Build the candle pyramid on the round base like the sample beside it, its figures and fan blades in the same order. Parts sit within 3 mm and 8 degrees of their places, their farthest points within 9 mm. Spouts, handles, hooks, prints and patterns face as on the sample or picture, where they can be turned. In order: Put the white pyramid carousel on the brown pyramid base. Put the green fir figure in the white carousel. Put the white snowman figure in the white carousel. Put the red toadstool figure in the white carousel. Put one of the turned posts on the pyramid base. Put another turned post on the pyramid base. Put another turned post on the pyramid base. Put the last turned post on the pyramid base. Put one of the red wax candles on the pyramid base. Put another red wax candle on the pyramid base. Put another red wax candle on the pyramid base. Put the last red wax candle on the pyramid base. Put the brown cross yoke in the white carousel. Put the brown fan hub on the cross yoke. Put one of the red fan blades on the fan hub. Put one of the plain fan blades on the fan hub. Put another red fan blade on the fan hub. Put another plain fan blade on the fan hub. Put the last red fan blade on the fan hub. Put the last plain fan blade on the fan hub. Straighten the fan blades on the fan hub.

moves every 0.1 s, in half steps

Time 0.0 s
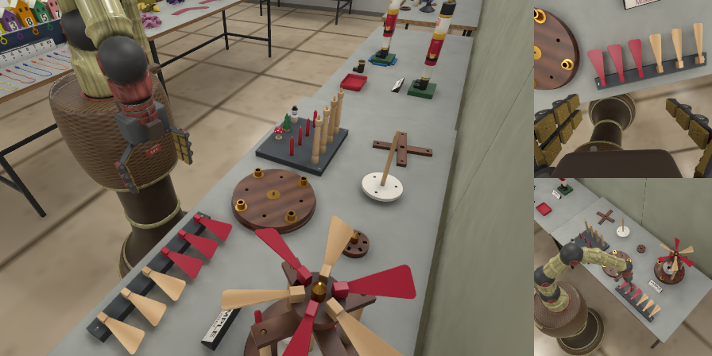C542 R434621389500600500436500424132e394476449

R499498502
B502503501
B506510505
B511521509
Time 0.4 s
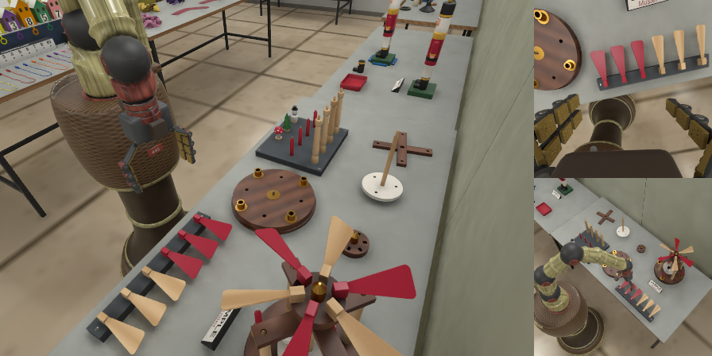C542 R437621390500600501436501423132e396476450

B517531513
B522540517
B526547521
B529553523
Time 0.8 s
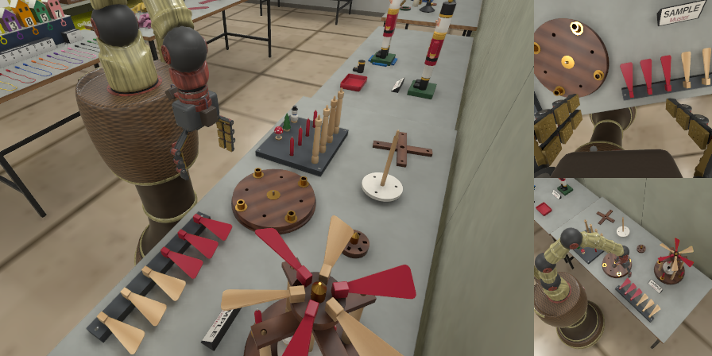C542 R464622403500600500441500420132e416476459

B531556524
B531557525
B531556525
B530554523
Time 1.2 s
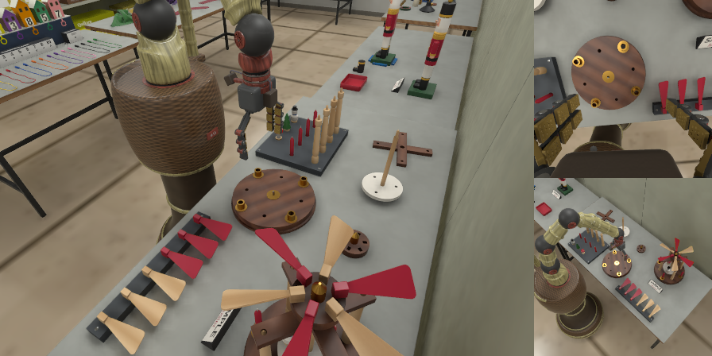C542 R496621422500600500447500415132e445476474

B527549521
R496496501 B523542519
B519534515
B514525511
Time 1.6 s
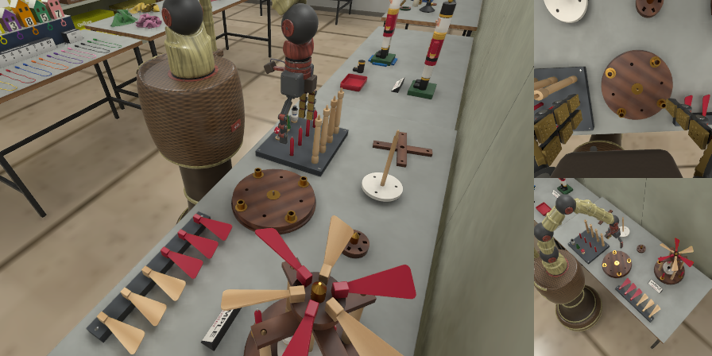C542 R519621437499600500451500413132e466475487

B508514506
hold
hold
hold
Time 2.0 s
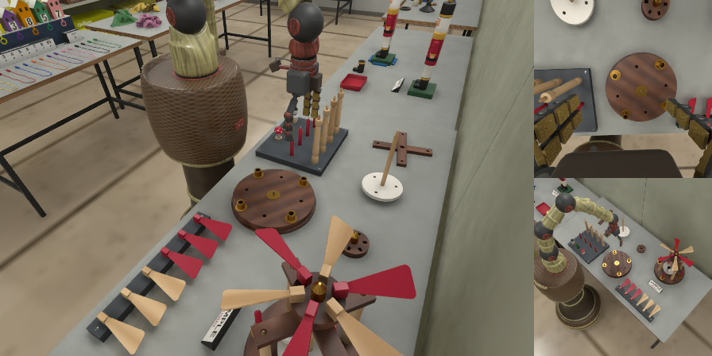C542 R521621438500600500452500412132e469476489

hold
hold
R517474502500500500460
R534448502500500500460
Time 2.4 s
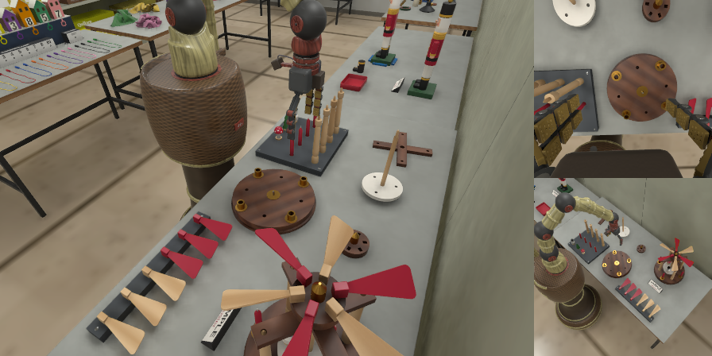C542 R523618438500600500452500413132e470475490

R560436502500500500460
R578442503500500500500
R591450503
R594454504499500498460
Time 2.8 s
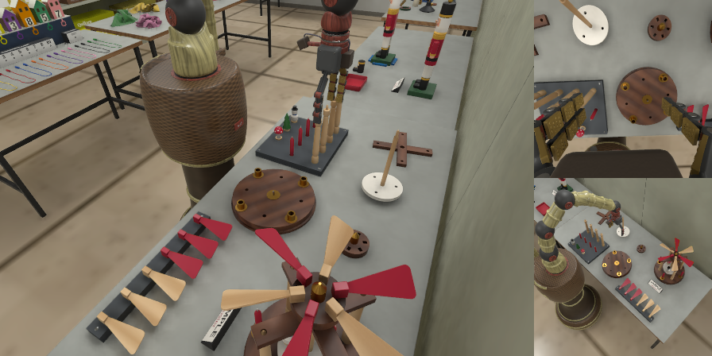C542 R541607438499600500451500413118e474475492

R592456502499500498460
R591456503502500499460
R591454503502500499460
R591456503499500498460
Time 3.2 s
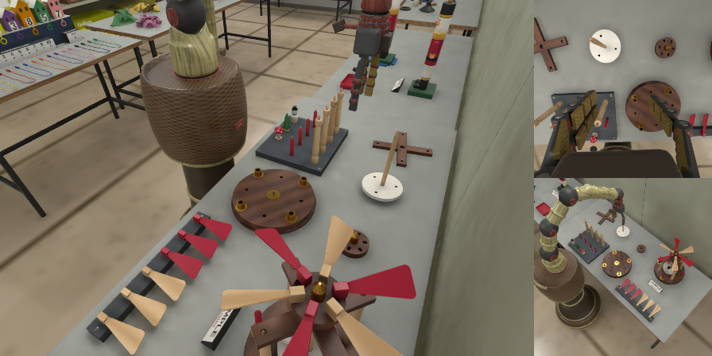C542 R561597439499600500451500413082e483478492

R592456502499500498460
R591456503500498497467
R590456502
R590458502
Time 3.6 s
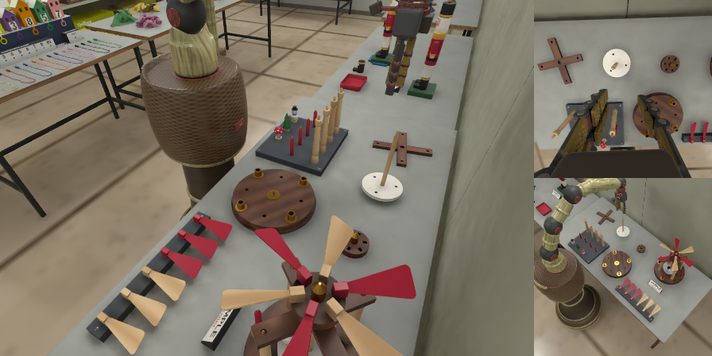C542 R582589439499600500452500412045e494484490

R581462501
R565468503
R536480500
hold
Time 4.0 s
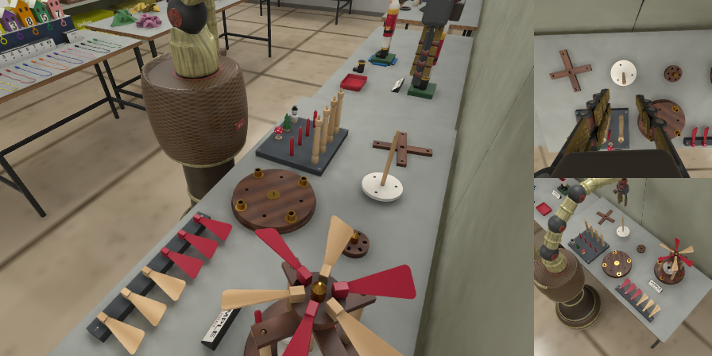C542 R595584440499600500452500412044e503491489

hold
hold
R497496500
hold
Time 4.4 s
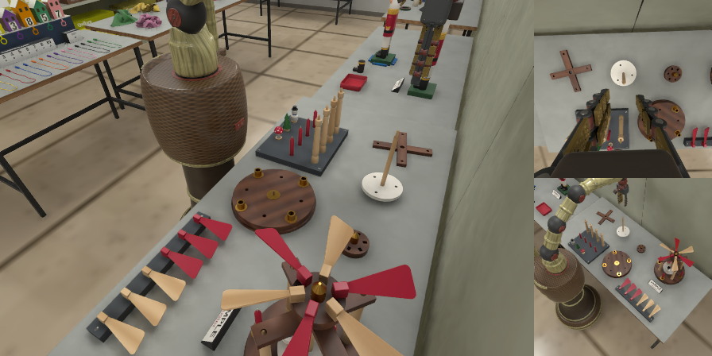C542 R594583440500600500452500412044e503491489

hold
R497494500
hold
hold
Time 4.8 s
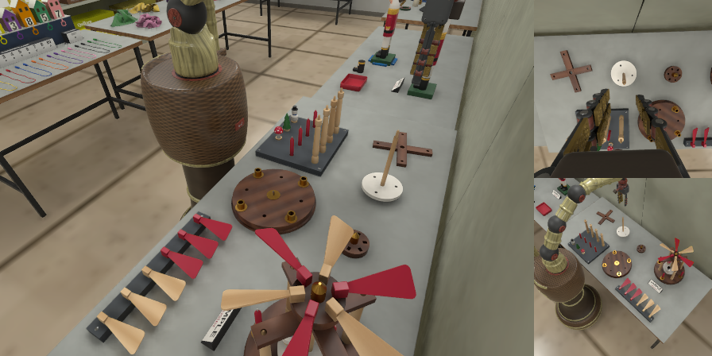C542 R594583440500600500452500412044e503491489

R494498499
hold
R496500498
R497508500e514528495
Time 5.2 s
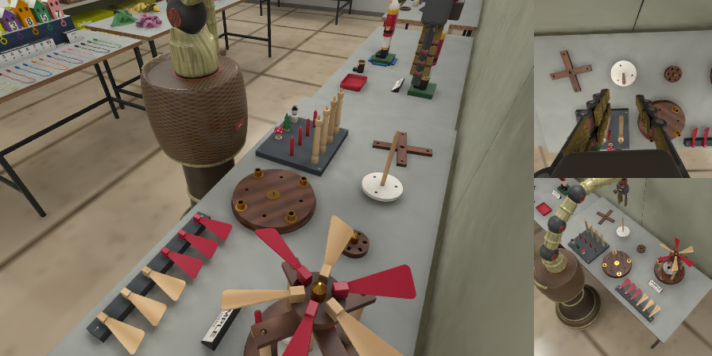C542 R594584440500600500452500412044e503491489

R497522500e514542495
R496536501e514552495
R497544500e512556493
R494548499e512558493
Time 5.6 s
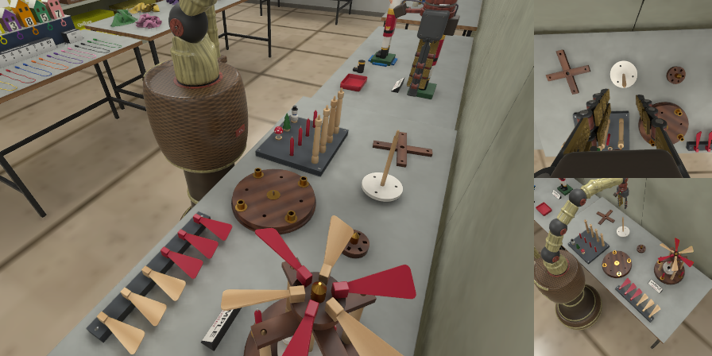C542 R594593440500600500452500412044e503498489

R494546499e512558493
R497538500e512556493
R497536500e514554495
R497536500e512554493
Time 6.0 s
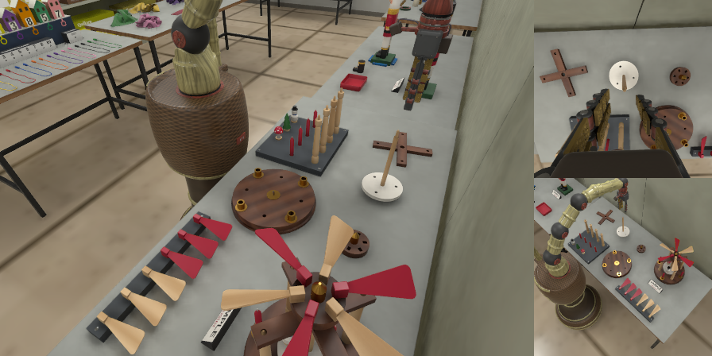C542 R594602440500600500452500412044e503507489

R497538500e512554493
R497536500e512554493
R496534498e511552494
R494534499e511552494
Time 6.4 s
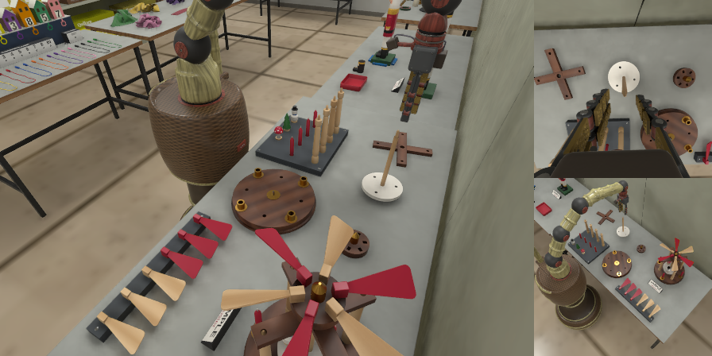C542 R594611440500600500452500412044e503516489

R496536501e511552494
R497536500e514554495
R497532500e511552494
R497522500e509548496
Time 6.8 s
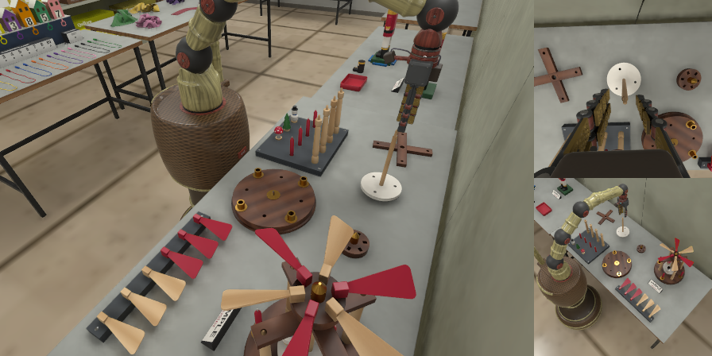C542 R594619440500600500452500412044e503525489

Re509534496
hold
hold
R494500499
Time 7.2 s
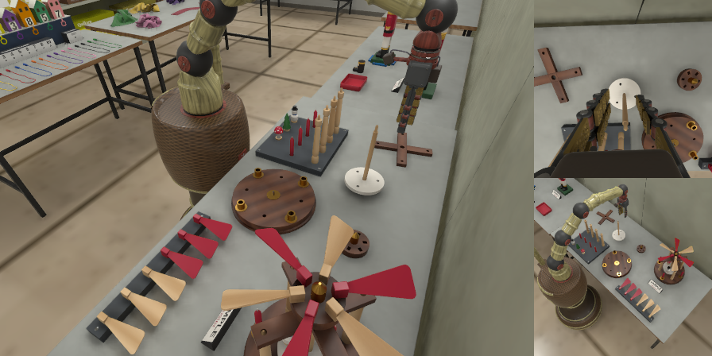C542 R594619440500600500452500412044e503527489

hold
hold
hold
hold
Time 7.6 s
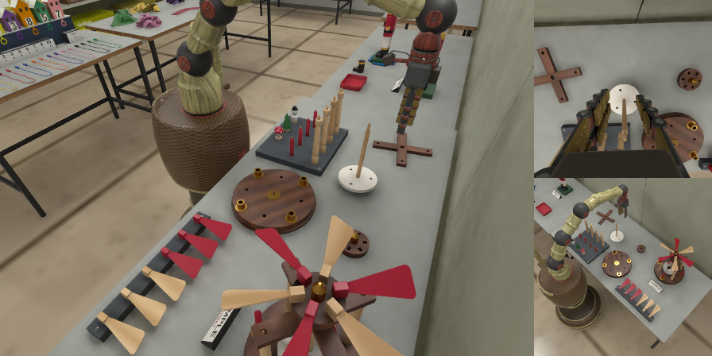C542 R594620440500600500452500412044e503527489

hold
hold
R479484509
R457474520
R433478534
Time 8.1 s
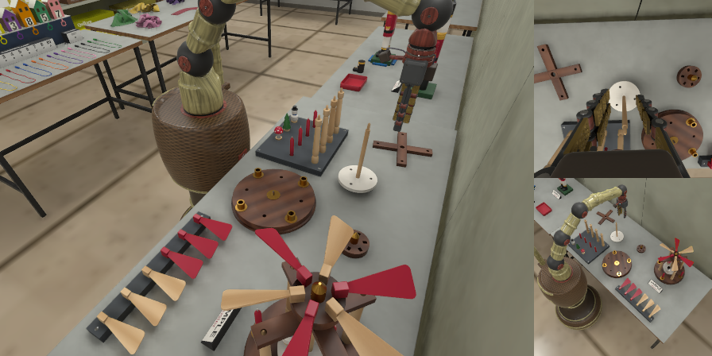C542 R590618442500600500452500412044e499523491

R419496539
R425508537
R441512528
R467508516
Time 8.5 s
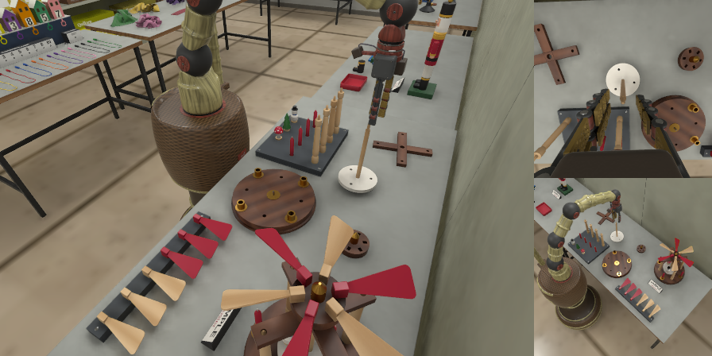C542 R575619450501600500452500412044e487513497

R488500504
R497498500
hold
hold
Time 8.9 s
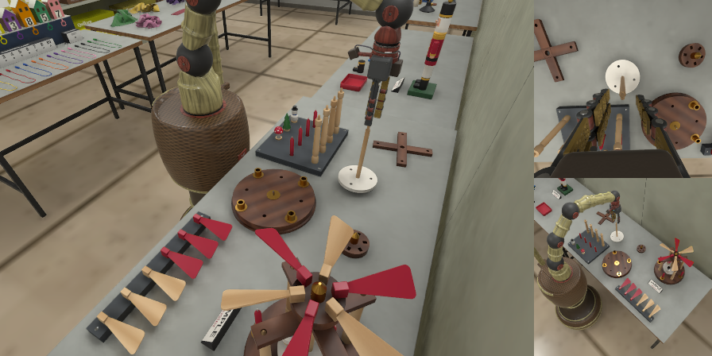C542 R574619450500600500452500412044e486513498

hold
R496496501
R494496499
R494496499
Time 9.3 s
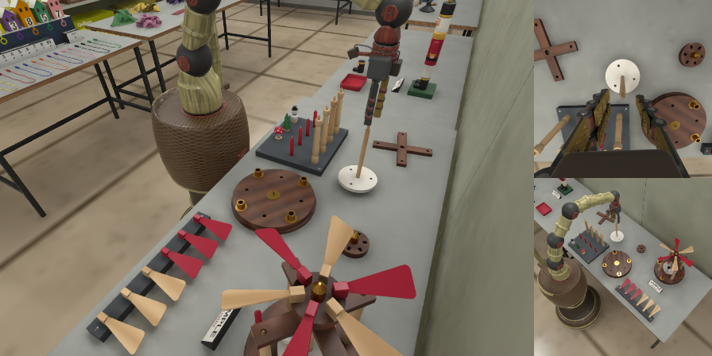C542 R573619450500600500452500412044e486513498

hold
hold
R498518501
R500542500
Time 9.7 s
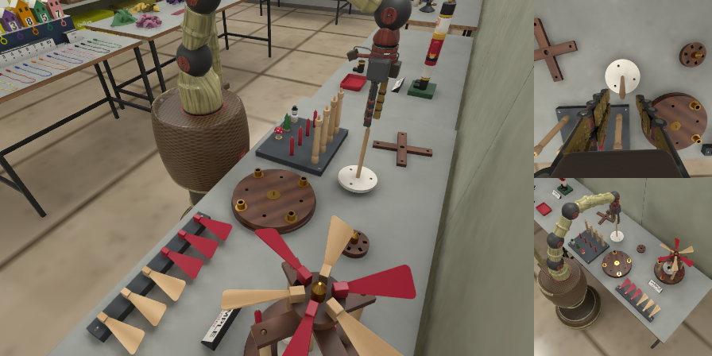C542 R573622451500600500452500412044e486513498

R500558500
R500558500
R496552501500500500500
R496542501
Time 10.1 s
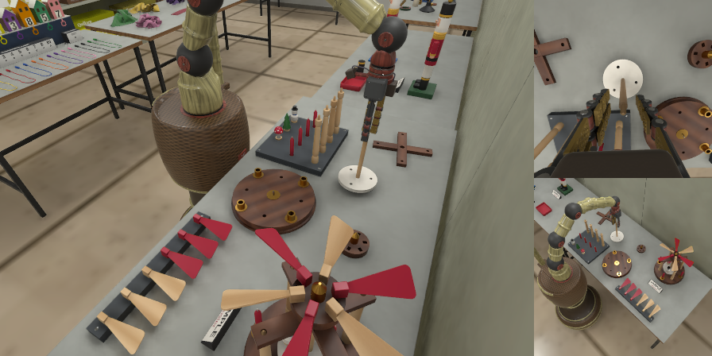C542 R574635451499600500452500412044e490517496

R497524500
hold
hold
R496494498500500500460
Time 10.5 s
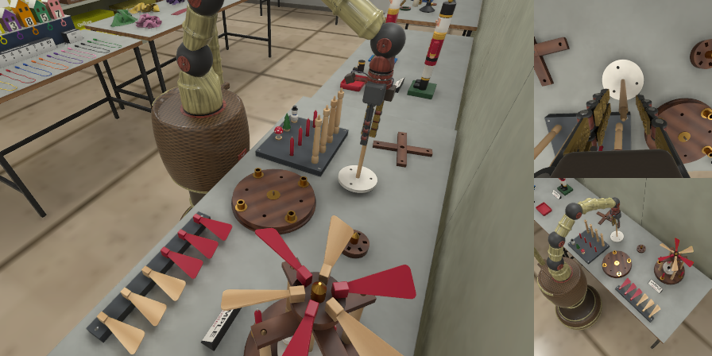C542 R574637451500600500452500412044e491518495

R496496498500500500460
R497498500500500500460
hold
hold
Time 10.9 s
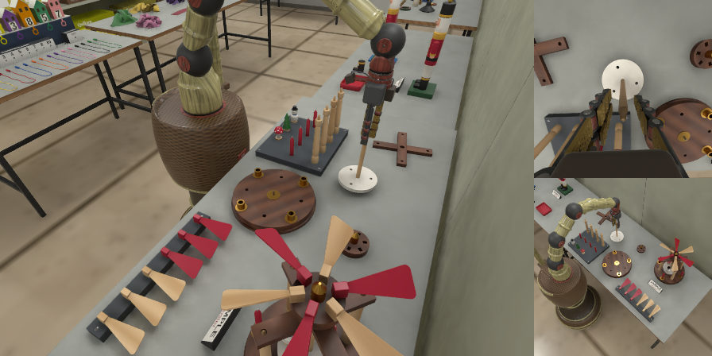C542 R574637451499600500452500412034e492518495

R497496500500500500462
hold
hold
hold
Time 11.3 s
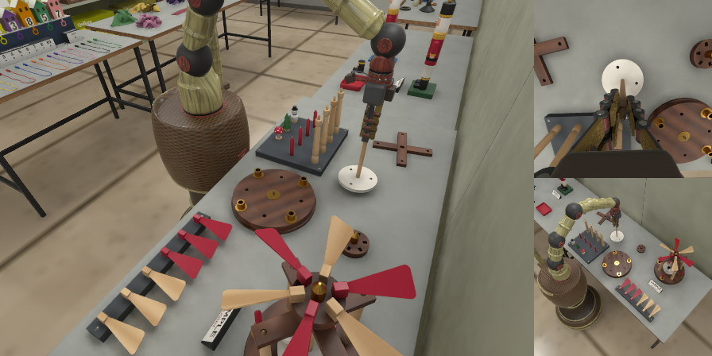C542 R574637451499600500452500412012e492518495

hold
hold
hold
hold
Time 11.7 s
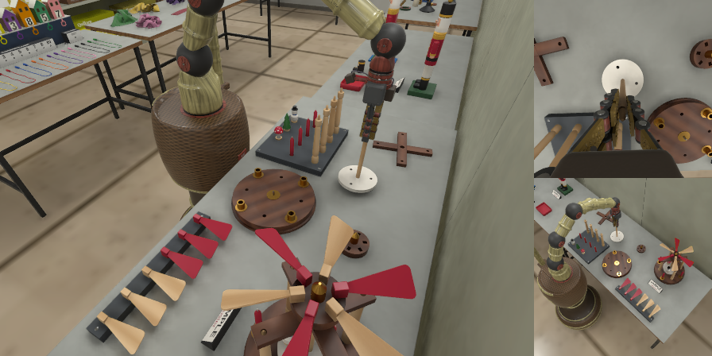C542 R574637451499600500452500412011e492518495

hold
R497482500
R496464498
R486436495
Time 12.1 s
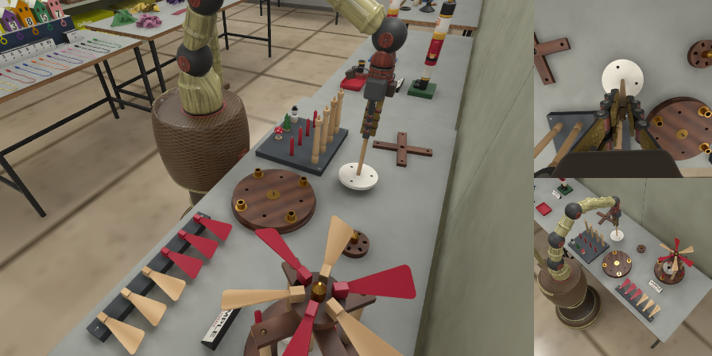C542 R573632450499600500452500412011e491517496

R471418492500498500500
R442426484500496500500
R415452477500494500500
R400474471500494500500
